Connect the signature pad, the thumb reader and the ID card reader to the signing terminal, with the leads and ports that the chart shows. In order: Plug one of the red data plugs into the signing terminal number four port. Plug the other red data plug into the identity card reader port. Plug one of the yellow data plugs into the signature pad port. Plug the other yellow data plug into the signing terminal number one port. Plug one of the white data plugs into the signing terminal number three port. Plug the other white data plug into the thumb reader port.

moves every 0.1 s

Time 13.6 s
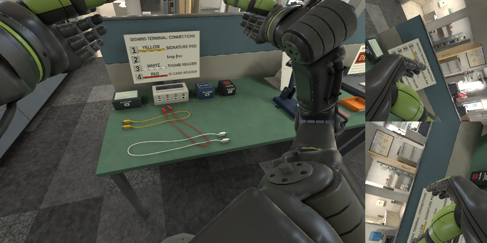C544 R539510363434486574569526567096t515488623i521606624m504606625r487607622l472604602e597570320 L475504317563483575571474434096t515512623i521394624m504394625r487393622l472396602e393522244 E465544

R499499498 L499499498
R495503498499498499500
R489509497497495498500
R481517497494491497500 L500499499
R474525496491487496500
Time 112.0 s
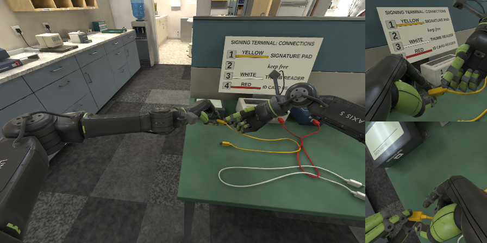C539 R543581352404530500526583550016t515525624i515569625m506544574r490540566l478539559e621552272 L536582354573568509460552425000t516466624i516445626m506455565r490458558l479459553e417559312 E505539

R489502499
R491502499t500504500i500495500
R494501499t500504500i501495500
Ri501495500
Rt500503500i500495500
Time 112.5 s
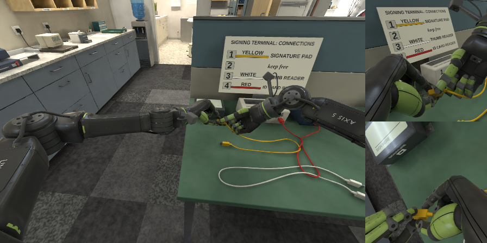C539 R539583352404529501526583549007t515531624i516562626m506544574r490540566l478539559e620552274 L536582354573568509460552425000t516466624i516445626m506455565r490458558l479459553e417559312 E505539

Rt500499500i500495500
Rt500503499i500496499
Rt501509498i502491497m500500498r500500498l501500499
Rt501515496i502487495m500500497r500500497l501500497
Ri502487495m500500497
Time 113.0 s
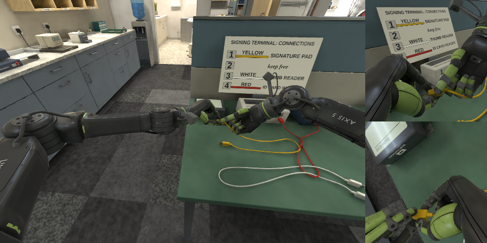C539 R540583352404529501526583549004t515532624i516559625m506544572r490540564l479539558e620552274 L536582354573568509460552425000t516466624i516445626m506455565r490458558l479459553e417558312 E505539

Rm500500497r500500497l501500497
Rm500500497r500500497
Rm500500497l500500498
Rm500500497r500500497l500500498
hold
Rm500500497r499501497l500501498
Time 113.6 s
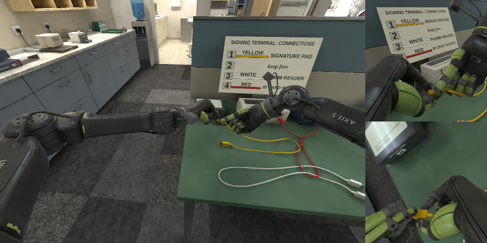C539 R539583352404529501526583549004t515532624i516559625m507544567r490540558l479540553e620552274 L536582354573568509460552425000t516466624i516445626m506455565r490458558l479459553e417559312 E505539

Lt500494498i501505498
Rm500500497l500501498 Lt500498500i500502500
Lt500501500i500499500
Rm500501498r500502499l500501499 Lt500503500i499497500
Lt500505499i499495499
Lt500511500i499485499m500502503r500500502l500501502
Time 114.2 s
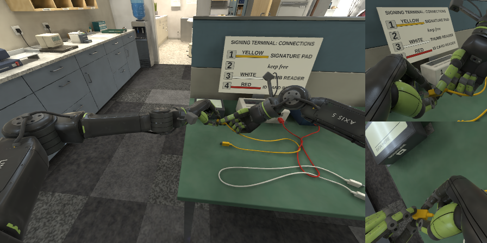C539 R539583352404529501526583549005t515532624i516559625m507545563r490542556l478542551e620552274 L536582354573568509460552425005t516469624i516442626m506455565r490458558l479459553e417559312 E505539

Lt499507500i499489500m500502504
Lt499503500m500502505r500501506l500501505
Lm500499506
Lr500501505l500501504
Lm500499504l500500502
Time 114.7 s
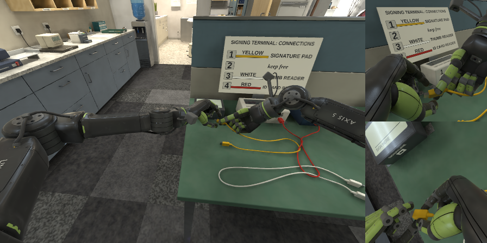C539 R539583352404529501526583549005t515532624i516559625m507545563r490542556l478542551e620552274 L536582354573568509460552425016t515475624i515431626m507457572r490459564l478461558e417559312 E505539

hold
L498498499e498504499
L494494498e496503498
L488489498e489500495
R498499500502502498500 L481484498499499500500e485495493
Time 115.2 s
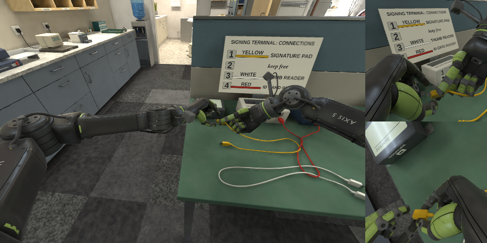C539 R539583352404529501526583549005t515532624i516559625m507545563r490542556l478542551e620552274 L533580354573568509460552425016t515475624i515431626m507457574r490460566l478461559e414559311 E505539

R497500501503506495500 L474483497498498500500e480492490
R497500501504510492500 L466489498495497501500e474487486
R496500502506512489500 L459497500492495503500
R495501503506513489500 L454503502489494504500
R495501503506513489500 L451506503487493504500
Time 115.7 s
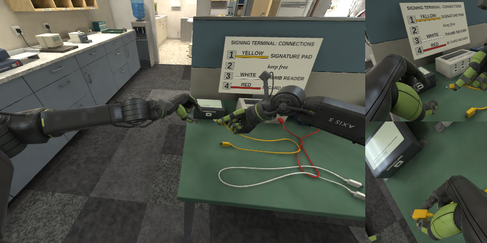C539 R538585354412543520547573549005t515532624i516559625m507545563r490542556l478542551e619547274 L514577354569572506465541416016t515475624i515431626m507457574r490460566l478461559e400551303 E505539

R496501503506513489500 L450507503487493504500
R496501503506514489500 L450507503487493504500
R495501503506514489500 L451507503487492504500
R495501503506514489500 L451507503487492504500e483489478
R495502503506514489500e478488518 L451508503487493504500
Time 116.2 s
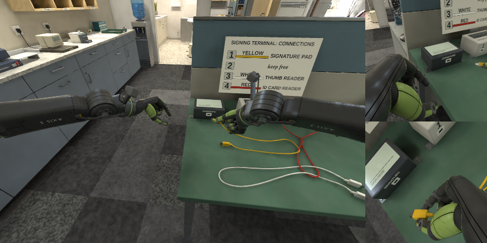C539 R537586357431556545572556541005t515532624i516559625m507545563r490542556l478542551e613541281 L486582356564577498476517404016t515475624i515431626m507457574r490460566l478461559e388542289 E505539

R495502503506513489500 L453507503488493504500
R494501503506513489500 L462506502490494503500
R495502503506514489500 L473504501492496503500
R495503503506514489500 L486501500
R495503503506513489500
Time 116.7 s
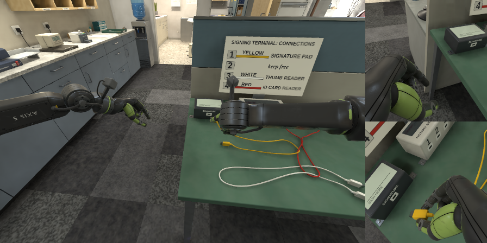C539 R535588360458562566590535525005t515532624i516559625m507545563r490542556l478542551e599536292 L468585358560579491485500401016t515475624i515431626m507457574r490460566l478461559e383543282 E505539

R495503503506513489500 L501499499
R495503503506513489500 L502499499500500500500
R495504503506513489500
R495503504506514489500
R495504503506514489500
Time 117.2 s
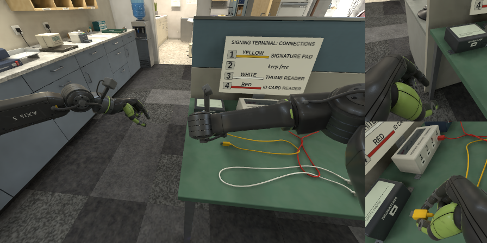C539 R534591363489559580599513504005t514532624i516559625m507545563r490542556l478542551e579537301 L468585358560579490485500401016t515475624i515431626m507457574r490460566l478461559e383543282 E505539

R495504503506513489500
R496505506505511491500
R497507509504509493500
R500510514502506495500
R501512517
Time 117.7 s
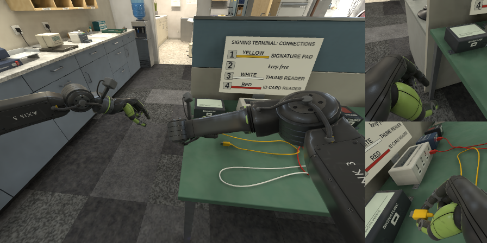C539 R533595369514553584599497485005t514532624i516559625m507545563r490542556l478542551e563544305 L468585358560579490485500401016t515475624i515431626m507457574r490460566l478461559e383543283 E505539

R502510515
R502507511500500500500
R502503506
hold
hold
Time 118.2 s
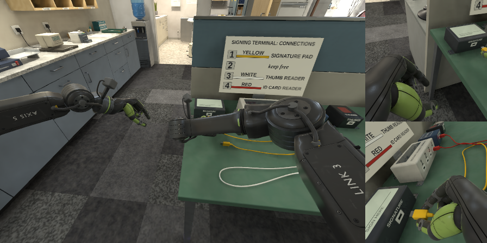C539 R533598374515553584599497485005t514532624i516559625m507545563r490542556l478542551e560547305 L468585358560579490485500401016t515475624i515431626m507457574r490460566l478461559e383543282 E505539

hold
hold
hold
R501499499 L502499499
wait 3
R502503504499501502500
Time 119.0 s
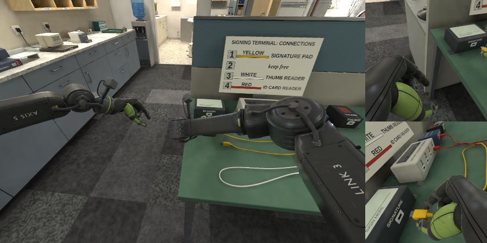C539 R533598374515553584599497485005t514532624i516559625m507545563r490542556l478542551e561547305 L469585358560579490485500401016t515475624i515431626m507457574r490460566l478461559e383543283 E505539

R503507509498502503500
R503508511498503503500 L501499500
R503506511498503503500
R503504510498502503500e497512501
R503501508e500513501
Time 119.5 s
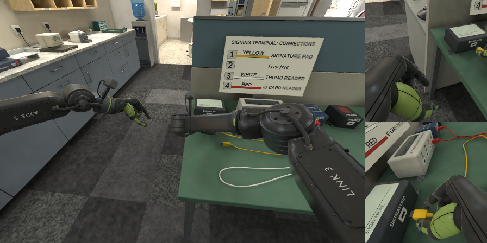C539 R535602380515557581598502480005t514532624i516559625m507545563r490542556l478542551e559552306 L469585358560579490485500401016t515475624i515431626m507457574r490460566l478461559e383543283 E505539

R503500504
hold
R500499499
hold
hold
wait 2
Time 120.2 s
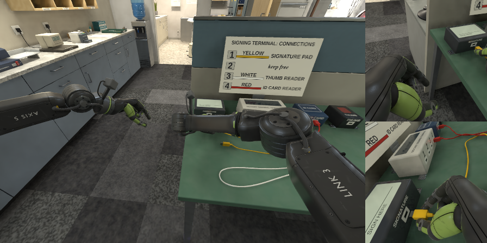C539 R535603382515557581598502480005t514532624i516559625m507545563r490542556l478542551e559554306 L469585358560579490485500401016t515475624i515431626m507457574r490460566l478461559e383543283 E505539

R501498501501500501500
R501498503
R501498503501500502500
R501499502
R501499502
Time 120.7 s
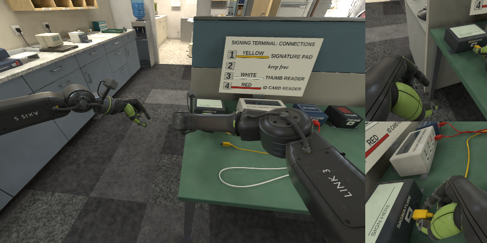C539 R535603384514556581598504480005t514532624i516559625m507545563r490542556l478542551e559554306 L469585358560579490485500401016t515475624i515431626m507457574r490460566l478461559e383543283 E505539

R501499502500501501500e498505501
R501499502500501502500e499508500 Le500501500
R501499502500501502500e500509500
R501498503501501501500e498508500
R501499503501501501500e497506500
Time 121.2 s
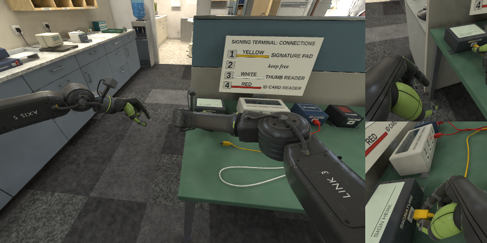C539 R535602385514557581597507479004t513532624i516559625m507545563r490542556l478542551e559556306 L469584358560579490485500401016t515475624i515431626m507457574r490460566l478461559e383543283 E505539

Re498504500
hold
hold
hold
R501498503500501501500t504516495i503484494r500501500
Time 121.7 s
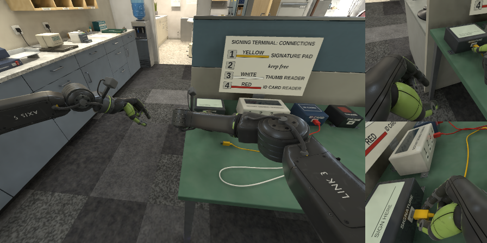C539 R535602386514557581597507478004t513533624i516559625m507545563r490542556l478542551e559557306 L469584358560579490485500401016t515475624i515431626m507457574r490460566l478461559e383543283 E505539

R501498505500502502500t505524491i504476490
R501498506501502502500t506526490i505474489e494508500
R501498506501502501500e496508498
R502498507t506525490i503473488
R502499507
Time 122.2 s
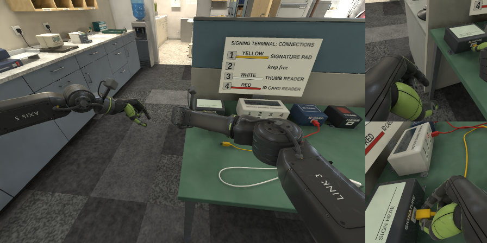C539 R535602387516557581596510474002t509536623i515560626m507545563r490543556l478542551e556560306 L469585358560579491485500401016t515475624i515431626m507457574r490460566l478461559e383543284 E505539

R502499508
R502499509
hold
hold
hold
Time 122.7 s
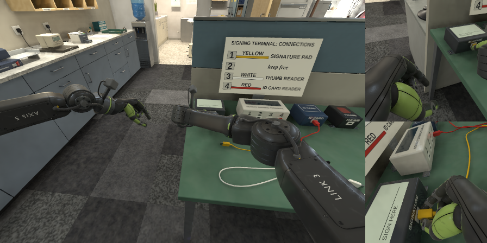C539 R535602389516557581596510475002t508536623i516560626m507545563r490543556l478542551e555561306 L469585358560579490485500401016t515475624i515431626m507457574r490460566l478461559e383543283 E505539

R501499504501503503500t509525490i505472487
R501499504501506505500i505471487
R501499504501506505500t510525490
R501499505501506505500i505471486
R501498505501507505500
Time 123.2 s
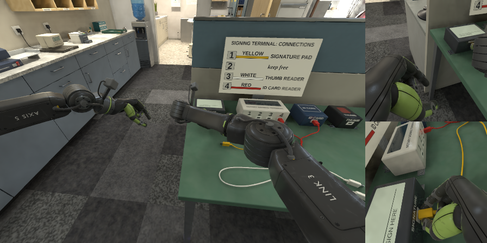C539 R535602390519558579592518465001t506537622i516560626m507545563r490543556l478542551e551561306 L469585358560579491485500401016t515475624i515431626m507457574r490460566l478461559e383543284 E505539

R501499505502506505500
R501499504502504503500
hold
Rt513524491
hold
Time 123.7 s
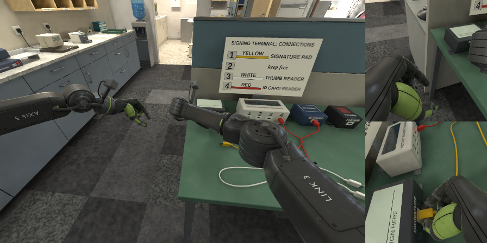C539 R535602390522558579589521460001t506537622i516560626m507545563r490543556l478542551e548561306 L469585358560579491485500401016t515475624i515431626m507457574r490460566l478461559e383543284 E505539

Rt513521493i505474489r500500499
R501499499t513517495i504479492
R501499495t510511497i503485495
Rt502505499i500495499r500500501
Rt497500499i497501500
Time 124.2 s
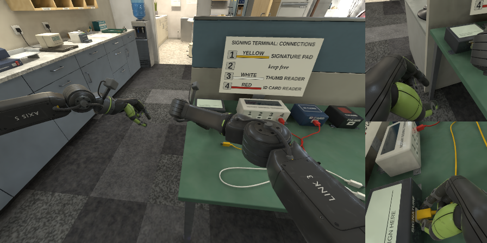C540 R535602388521557579589522460003t507535623i517561626m507545563r490543556l478542551e550561305 L469585358560579490485500401016t515475624i515431626m507457574r490460566l478461559e383543283 E505539

Rt497498499i498503499
R500498497t499496499i499505499
R500497495t504494501i499506499m500498503r500498503l501498502
R499495494t506493502i499506500m500499503r500498504l501498503
R498489490t507495502i500503500m500499507r500497504l500498506
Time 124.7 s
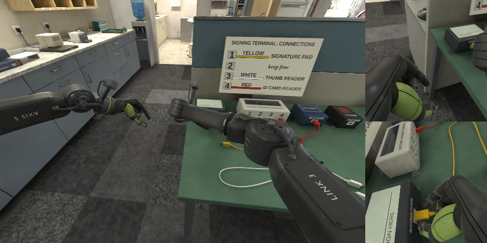C540 R534601386521557579589521460013t510527624i515568625m507544566r490541560l479540554e552560305 L469585358560579490485500401016t515475624i515431626m507457574r490460566l478461559e383543283 E505539

R498482485500500501500t505497501m500501505r500498504 L503499498
R500473481499498502500m500500503 L512499497
R504468480499496503500m499500502r500500502l501500502e526473500 L525498497
R514475483499491505500t501500500m499500502r500500502e540470497 L539498496
R523486486498487508500m500500502l500500502e551476493 L550499495
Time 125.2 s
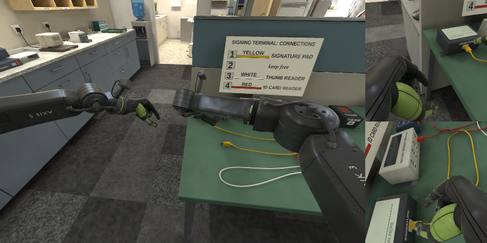C539 R537588377510559580591526469015t514526624i515569625m506544571r490539564l479539559e566549305 L481585357560579490485500401016t515475624i515431626m507457574r490460566l478461559e388541288 E505539

R527492488496485510500m500500502l500500501e556485488 L555499495
R528493488496484510500m500500502r500501501 L554499494
R527492488497484509500m500500502 L553499494
R527492488497484509500r500501501 L553499494e537492526
R527493488497484510500m500500501 L552502494
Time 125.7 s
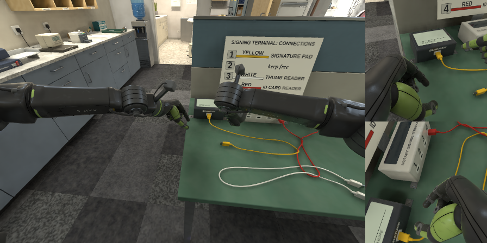C539 R550584370475563574591542495015t515526624i515569625m506544574r490540566l479539559e596544295 L510585354560580490485500401016t515475624i515431626m507457574r490460566l478461559e405535303 E505539

R527493488496484510500e546508470 L550506494
R527493489496484510500 L546516495
R527494489497484510500 L540525496
R526494489497484509500 L530525497500500500500
R524493489497484509500 L520519497
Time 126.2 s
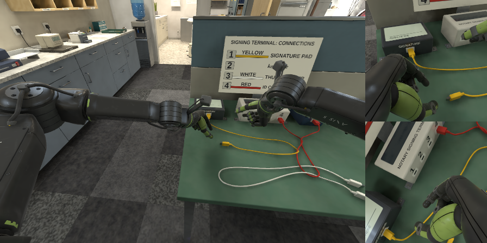C539 R562581363443559558579558518015t515526624i515569625m506543574r490540566l479539559e617548277 L531596351559580490484499401016t515475624i515431626m507457574r490460566l478461559e424541313 E505539

R519493491498487508500 L509509498
R513495493499491505500
R506497496499495502500
L498499499
R500499500500500500500
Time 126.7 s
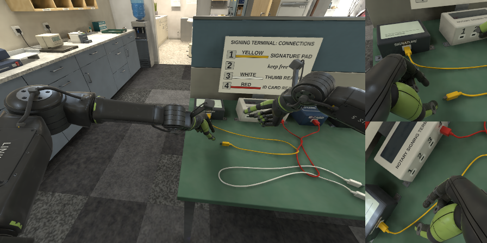C539 R567579361433556549573564526015t515526624i515569625m506543574r490540566l479539559e623550269 L533598351560580490485500401016t515475624i515431626m507457574r490460566l478461559e427543314 E505539

hold
hold
hold
R498499499
R497499499 L498499499
hold
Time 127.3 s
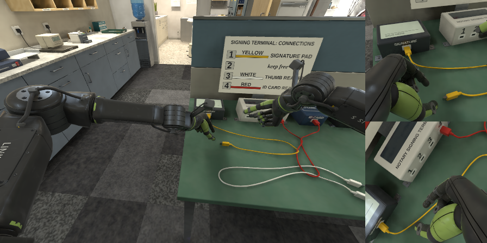C539 R567580361433556550572564526015t515526624i515569625m506543574r490540566l479539559e623550269 L533598351560580491485500401016t515475624i515431626m507457574r490460566l478461559e427543314 E505539

hold
hold
Le498504500
Le496518501
Le494530501
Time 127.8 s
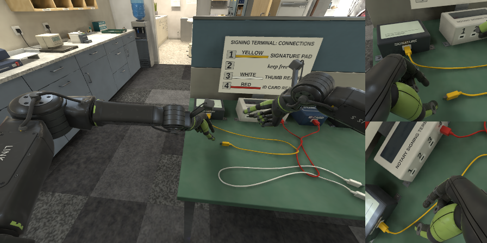C539 R567580361433556550572564526015t515526624i515569625m506543574r490540566l479539559e623550269 L533598351560580490485500401016t515475624i515431626m507457574r490460566l478461559e426547315 E505539

Le496532501
Le497533499
Le498533498
L498499499e500533497
Le502534496
